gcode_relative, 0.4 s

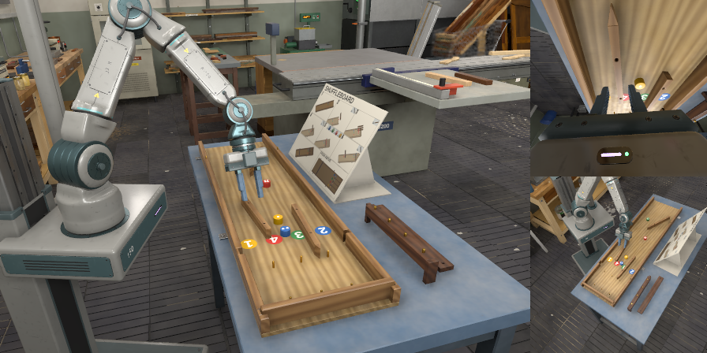R 451 107 933, 18 -35 -92, 89 46 0, 35. Base. Camera 588 -822 1419, -10 90 -42, 100 9 -3

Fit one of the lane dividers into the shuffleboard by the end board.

G91 G1 X1.1 Y0.4 Z-20.4
